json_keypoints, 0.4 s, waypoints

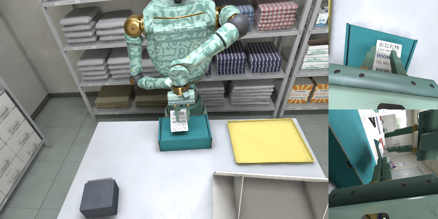R 465 -31 133, 100 2 -4, 4 0 100, 0. L 550 -10 158, 30 1 -95, 2 -100 0, 35. Base. Camera 1234 9 827, -74 -10 -66, -3 99 -11
{"right": {"points": [345.6, -33.5, 137.8, 465.0, -31.1, 123.0, 465.8, -31.2, 143.1]}, "left": {"points": [514.0, -10.7, 272.5, 551.0, -36.9, 158.1, 549.9, 17.5, 158.2]}, "base": [0.0, 0.0, 0.000]}

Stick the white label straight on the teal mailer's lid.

{"right": {"points": [349.4, -31.7, 125.2, 468.4, -30.2, 107.3, 469.7, -30.3, 127.3]}, "left": {"points": [515.5, -11.4, 271.2, 552.5, -37.7, 156.8, 551.4, 16.8, 156.9]}, "base": [0.0, -0.1, 0.000]}
